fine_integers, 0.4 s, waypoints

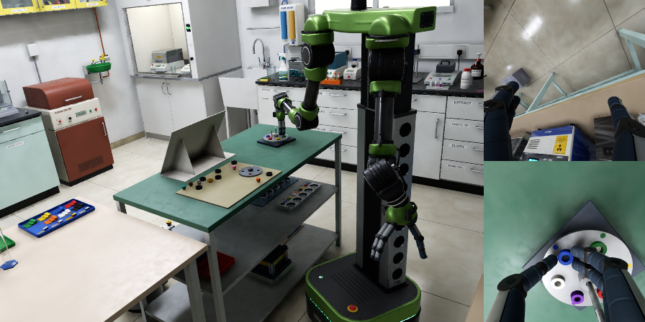R 4 -775 49, 0 0 -100, 35 94 0, 19, tips 0 -19 145, 12 17 146, -12 18 146. L 372 634 127, 25 28 -93, -95 23 -19, 126, tips 0 75 145, 12 -74 147, -12 -74 147. Base. Camera 1110 1389 848, -33 -87 -37, -92 39 -9
435,-77527,4903,-5617,-30882,72,1909,0,-1865,14484,1152,1728,14636,-1151,1780,14610,37185,63395,12669,-17379,21447,807,12610,0,7518,14543,1152,-7409,14653,-1151,-7408,14653,0,0,0

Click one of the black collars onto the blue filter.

475,-77503,5773,-5617,-30883,70,2319,0,-2021,14485,1152,1990,14637,-1151,1913,14610,37186,63421,12652,-17452,21457,805,12610,0,7520,14542,1151,-7410,14652,-1152,-7410,14652,11,12,7
